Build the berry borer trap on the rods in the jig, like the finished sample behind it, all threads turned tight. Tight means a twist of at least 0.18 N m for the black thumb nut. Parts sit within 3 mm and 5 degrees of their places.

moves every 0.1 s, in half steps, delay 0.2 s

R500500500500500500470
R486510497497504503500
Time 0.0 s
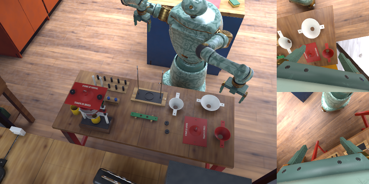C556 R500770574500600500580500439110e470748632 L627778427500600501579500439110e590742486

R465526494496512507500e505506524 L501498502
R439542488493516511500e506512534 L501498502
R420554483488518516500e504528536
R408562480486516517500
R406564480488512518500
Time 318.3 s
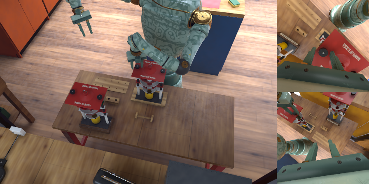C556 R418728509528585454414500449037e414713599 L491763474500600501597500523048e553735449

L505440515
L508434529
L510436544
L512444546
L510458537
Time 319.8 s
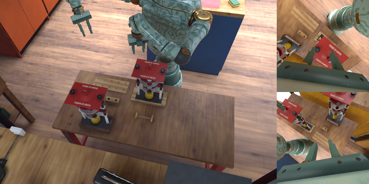C556 R418728509528585454414500449037e414713599 L494741485500600501597500523048e550712448

hold
hold
hold
hold
hold
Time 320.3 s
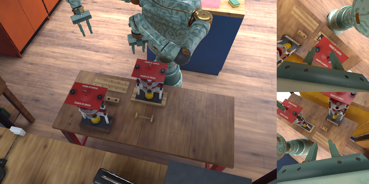C556 R418728509528585454414500449037e414713599 L494741485500600501597500523048e550713448

done
